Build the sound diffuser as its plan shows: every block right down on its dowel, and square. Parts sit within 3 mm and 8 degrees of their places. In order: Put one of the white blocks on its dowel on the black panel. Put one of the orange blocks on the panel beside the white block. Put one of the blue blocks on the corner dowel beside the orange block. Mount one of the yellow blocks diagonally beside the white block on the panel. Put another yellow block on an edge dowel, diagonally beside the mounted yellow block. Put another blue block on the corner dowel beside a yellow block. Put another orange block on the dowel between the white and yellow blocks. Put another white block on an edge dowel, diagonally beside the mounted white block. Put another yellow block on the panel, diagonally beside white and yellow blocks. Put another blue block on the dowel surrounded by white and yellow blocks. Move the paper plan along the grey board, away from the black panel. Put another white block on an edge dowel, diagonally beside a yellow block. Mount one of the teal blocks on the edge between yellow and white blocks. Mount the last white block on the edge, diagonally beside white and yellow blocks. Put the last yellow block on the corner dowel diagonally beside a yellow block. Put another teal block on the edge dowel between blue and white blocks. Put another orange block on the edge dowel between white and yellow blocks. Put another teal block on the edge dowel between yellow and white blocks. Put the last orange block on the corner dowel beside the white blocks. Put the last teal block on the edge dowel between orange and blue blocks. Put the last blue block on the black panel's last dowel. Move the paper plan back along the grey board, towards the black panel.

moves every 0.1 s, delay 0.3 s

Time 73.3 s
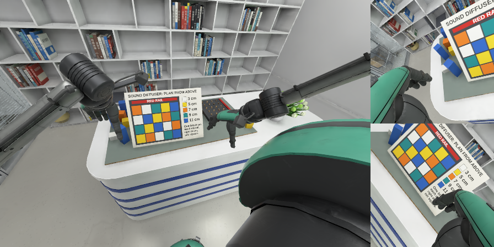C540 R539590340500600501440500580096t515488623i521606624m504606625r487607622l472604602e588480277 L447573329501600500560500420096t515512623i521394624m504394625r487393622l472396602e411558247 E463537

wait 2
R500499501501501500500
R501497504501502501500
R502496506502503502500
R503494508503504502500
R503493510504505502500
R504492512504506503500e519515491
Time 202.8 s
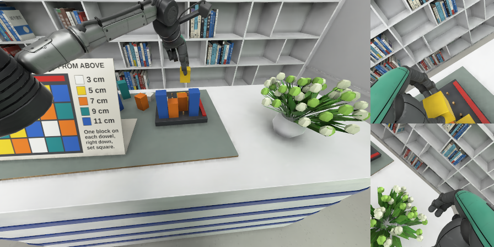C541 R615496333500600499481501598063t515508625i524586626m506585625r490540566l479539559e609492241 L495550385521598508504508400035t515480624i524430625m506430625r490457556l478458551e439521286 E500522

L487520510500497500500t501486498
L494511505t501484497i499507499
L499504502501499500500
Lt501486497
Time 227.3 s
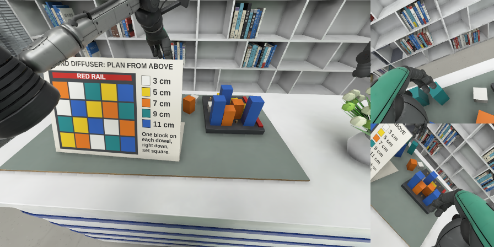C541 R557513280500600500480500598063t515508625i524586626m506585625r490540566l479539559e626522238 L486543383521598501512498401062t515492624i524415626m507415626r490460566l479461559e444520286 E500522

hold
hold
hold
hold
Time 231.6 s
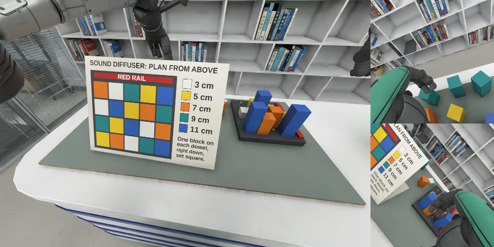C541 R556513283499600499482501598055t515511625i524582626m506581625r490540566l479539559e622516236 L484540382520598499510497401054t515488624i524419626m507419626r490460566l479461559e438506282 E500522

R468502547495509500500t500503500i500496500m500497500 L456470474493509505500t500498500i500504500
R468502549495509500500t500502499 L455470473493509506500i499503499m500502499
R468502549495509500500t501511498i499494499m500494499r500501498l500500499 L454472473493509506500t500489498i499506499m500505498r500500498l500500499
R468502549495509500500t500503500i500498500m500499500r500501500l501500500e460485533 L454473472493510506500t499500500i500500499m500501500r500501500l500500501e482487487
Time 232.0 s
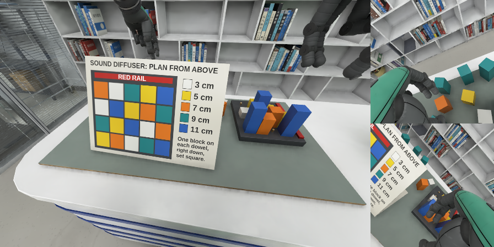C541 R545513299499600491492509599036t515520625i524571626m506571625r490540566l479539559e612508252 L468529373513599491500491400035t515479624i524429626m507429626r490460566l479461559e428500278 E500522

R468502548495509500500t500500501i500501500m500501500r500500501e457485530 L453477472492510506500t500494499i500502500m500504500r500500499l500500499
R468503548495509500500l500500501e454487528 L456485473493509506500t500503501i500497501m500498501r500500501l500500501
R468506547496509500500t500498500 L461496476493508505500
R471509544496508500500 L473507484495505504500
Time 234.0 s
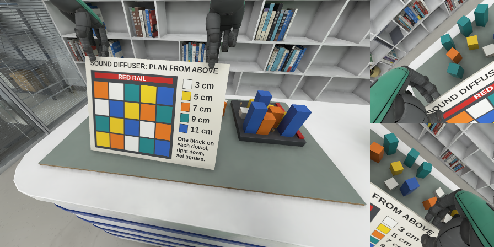C541 R517528338496597475518526595017t515530624i523563626m506562625r490540566l478539560e578505278 L437529353495597475482474405016t515470624i523440626m507438626r490460566l478461560e405499266 E500522

Rt499504500i500494500m500495500 L500501499t500495500i500501499m500506500
Rt499505500i500494500m500495500 Lt500495500m500506500
Rt500505500i500495500m500495500 Lt500495500
Rt500505500i500499499m500495500 Lt500498500i500501500m500501499
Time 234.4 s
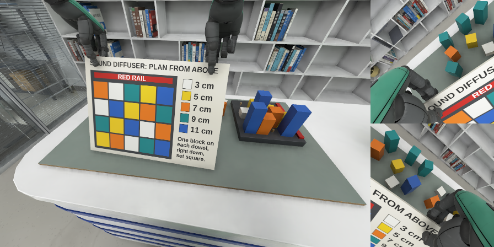C541 R517530338496597475518526595005t515535624i524555626m506556626r490540566l478539560e578506278 L437531352495597475482474405003t515464624i524446626m507446626r490460566l478461560e404500265 E500522

Rt500502499i499496498m500499499 Lt501485494i498508497m499508495r500500499l501500499
Rt502517493i497489496m500493495r500500498l501500498 Lt503470485i497516493m498515490r500500497l501500497
Rt504531484i495482492m499485490r500500497 Lt505461477i496520490m497521487
Rt506540477i494477489m498481488l501500497 Lr500500497l501500497
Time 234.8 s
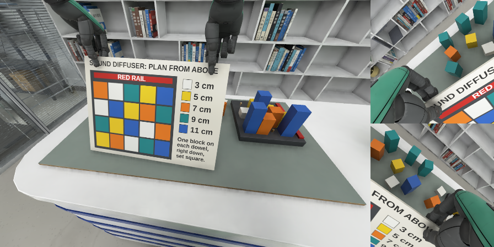C541 R517530338495597474518526595000t515538625i524553626m506553626r490540566l478539560e578506278 L437531352495597475482474405000t516462625i523446625m507447626r490460566l479461559e404500265 E500522

Rr500500497 Lm497521487r500500497l501500498
Rr500500497l501500497 Ll500500498
Ri493478488r500500497 Li497520490r500500497l500500498
Rr500500497l500500498
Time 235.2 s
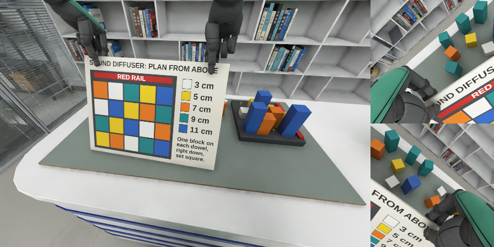C541 R517530338495597474518526595000t515540624i524552626m506552625r490540563l479539557e578506278 L437531352495597475482474405000t515459623i521447625m507448625r490460562l479461556e404500265 E500522

Rr500500497l500500498 Lr500499497l500499498
L500498499
Rr500501498l500501498
Li495519490r500499498l500499498
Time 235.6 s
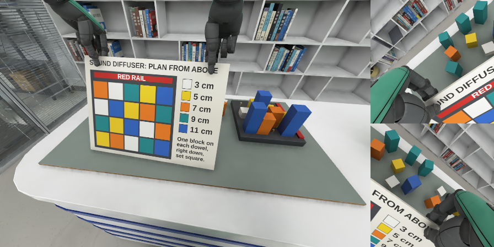C541 R517530338495597474518526595000t515540624i524552626m506552625r490540559l479539554e578506278 L437531352495597475482474405000t515459623i524448625m507448625r490460559l479460553e404500265 E500522

hold
Rr500501499l500501499
Lr499499499
R499498497e501497498 L499497497
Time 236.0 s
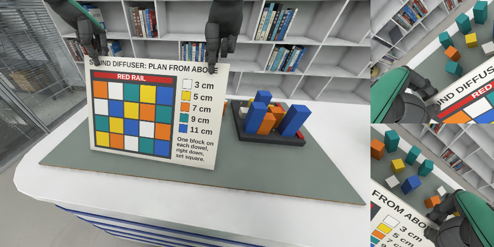C541 R517530338495597474518526595000t515540624i524552626m506552625r490541558l478541552e578506278 L437531352495597475482474405000t515459623i523447625m507448625r490459556l478459551e404500265 E500522

R499496492r499501499l500501499e502494497 L498495493
R498492484 L497491484
R496488475 L496487475e485493482
R494486467 L494485467
R494485462 L494485462
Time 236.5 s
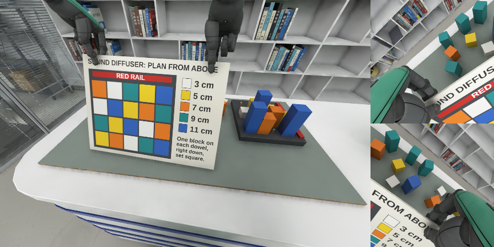C541 R517529336495597474518526595000t515540624i524552626m506552625r490542557l478542551e579504277 L436530350495597475482474405000t515459623i523447625m507448625r490458556l478459551e401499263 E500522

R494486463500500500500e508485489 L494486463e478509481
R495488467e506480486 L494487467e481513486
R495488477e503480487 L494489476e488510492
R495490488e497485492 L495490488
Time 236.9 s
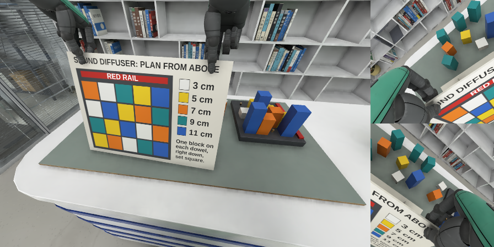C541 R514524323495597475518525595000t515540624i524551626m506551624r490542556l478542551e583501274 L434525337495597475482475405000t515460624i522448625m507448625r490458556l478459551e393500254 E500522

R493492496e493490497 L493493495
R490497497e491494500 L489497496
R485498494 L484498492
R480499491500499500500 L479499489500499500500
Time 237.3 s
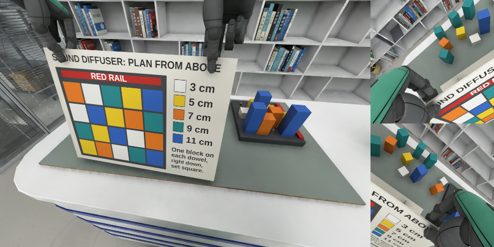C541 R512520315495597475518525595000t515540624i524551626m506551624r490542556l478542551e582495270 L432520330495597475482475405000t515460624i522448625m507448625r490458556l478459551e389502252 E500522

R475498488 L475498487
R472499487500499500500 L471499485
R470499486500499500500 L469499484499499500500
R468500485 L466500483
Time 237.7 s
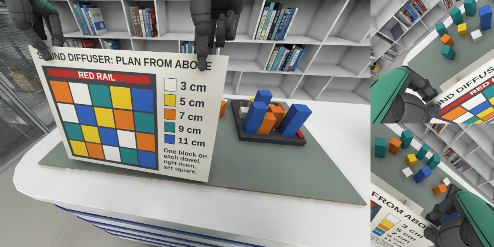C541 R504519312495597475517526595000t515540624i524551626m506551624r490542556l478542551e577493271 L423520326496597475483475405000t515460624i522448625m507448625r490458556l478459551e385505247 E500522

R466499484500499500500e473492501 L465500482
R464499484500499500500e471492500 L463499481500499500500
R464499484500499500500e470493500 L463499481
R464500484e470496500 L463499481500499501500
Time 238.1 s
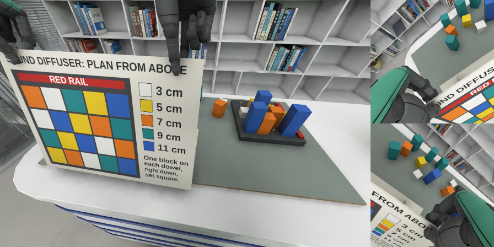C541 R493519307496597475516526595000t515540624i524551626m506551624r490542556l478542551e567490272 L412520320496597475484474405000t515460624i522448625m507448625r490458556l478459551e380510241 E500522

R465500484500499500500e471496498 L465499482500499501500
R467500485500498501500e471497497 L466499483e493515490
R470499486e473496496 L469499484500499500500
R473499488e475495494 L471500485499499500500
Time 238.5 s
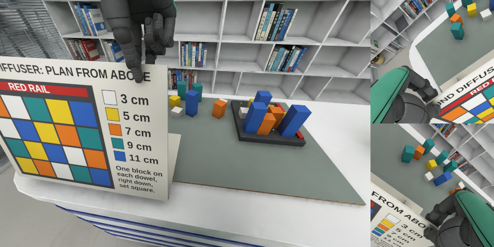C541 R476520300497597475515526595000t515540624i524551626m506551624r490542556l478542551e555488272 L395520312496597475485475404000t515460624i522448625m507448625r490458556l478459551e376515234 E500522

R476499489500499500500e478491490 L475498487
R480499490e481492490 L479499489
R485499492e485495493 L484499491500499501500
R489499496e490499496 L488499494
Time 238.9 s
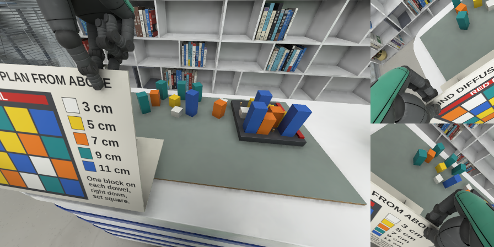C541 R466519296496597475514526596000t515540624i524551626m506551624r490542556l478542551e545486269 L385520306497597475486475404000t515460624i522448625m507448625r490458556l478459551e374519230 E500522

R494501498e494500499 L493501496
R498505499t506539477m498483490r500501499e499502501 L497505498i497518491m497521486r500499500
R501507503e502503503 L500507504
R503508512e502505505 L502508512
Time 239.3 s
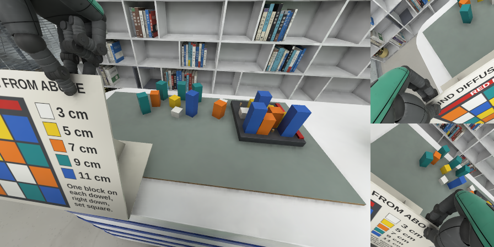C541 R460520293497597475513526596000t515540624i524551626m506551624r490542556l478542551e540485267 L378520303496597475487475404000t515460624i522448625m507448625r490458556l478459551e373520228 E500522

R504507523e501506506 L503507523
R505508534e500509507 L504508533
R506510539e498512509 L505509539
R507511542 L506510541500499500500
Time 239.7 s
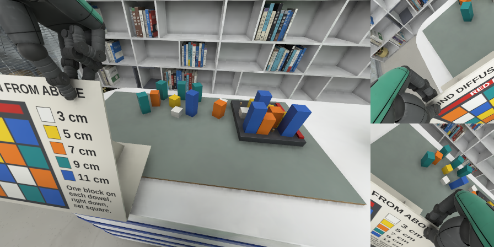C541 R459523296497597475513526596000t515540624i524551626m506551625r490543556l478542551e540487269 L378523306496597475487474404000t515460624i521448625m507448625r490457556l478459551e374520229 E500522

R506510538 L505511537
R505510532 L504511531
R504509523 L503508522
R503507515 L502506514
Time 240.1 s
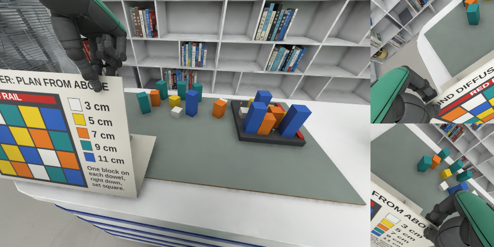C541 R461527311497597474513526596000t515540624i524551626m506551625r490543556l478542551e538492272 L380527321497596474487474404000t515460624i521448624m507448625r490457556l478459551e378515239 E500522

R502505508 L501504507
L500502502t505464479i498519491
hold
hold
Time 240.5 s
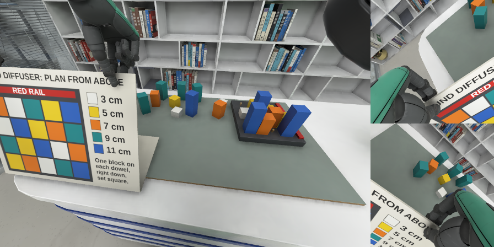C541 R463529320497597474513526596000t515540624i524551626m507552625r490543556l478542551e537495274 L381530330497597474487474404000t515459623i521448625m507448625r490457556l478459551e380514245 E500522

Rt502521491i496489495m499491495 Lt502480492i499510496m499512494
Rt501500500i500499500m500499500 L500500499t500499500i499500500m500501500
R501501500t500499500i500501500m500501500 Lt500501500i499499500m499499500
Rt500499500i501501500m500501500 Lt499501500i499498500m498498500
Rt500499499i500502499m500502499 L500500499t500501499i499498499m499498499
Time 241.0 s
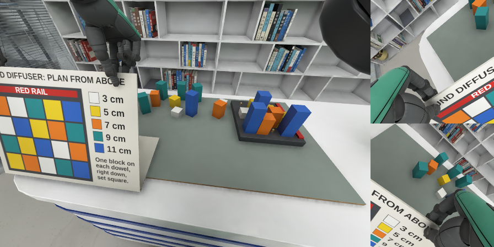C541 R463529321497597475513526596000t515539624i524552626m507552625r490543556l478542551e537495274 L381530331497597475487474404000t515461624i523448625m509448626r490457556l478459551e380514245 E500522

R500499500t500498500i500502500m500502500 L500498499t500502499i500497499m500498499
R500497501t500491500i500512500m500510500r500499504l500498503 L500496500t500509500i500490500m500490499r500501502l500500502
R500493501t500486500i500515499m500514500l500499503 L500493501t500514501i501486501m500484500r500502506l500501503
R501489502t500483500i499517499m500517500r500498507l501498505 L501489502t500517501i502483501m500479500r500501505l501502506
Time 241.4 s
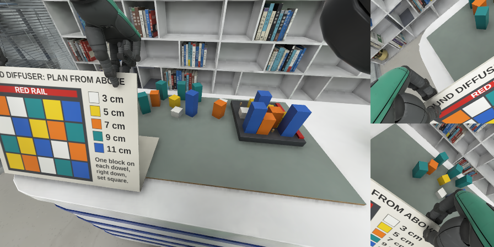C541 R463530320497597475513526596002t515537624i524554626m507555625r490543556l478542551e537495274 L381530330497597474487474404002t515462624i521445625m507445625r490457556l478459551e380514244 E500522

R501485503t500487500i499513500m500514500r500499504 L501484503t500513500i502487500m499484500
R501481505l500500503 L501481505m499493500r500500502l500500503
R500481505r500500502l500500503 L501480505m499500500r500500502l500500502
R500487503r500500502l500500502 L501486503m500502500r500500502
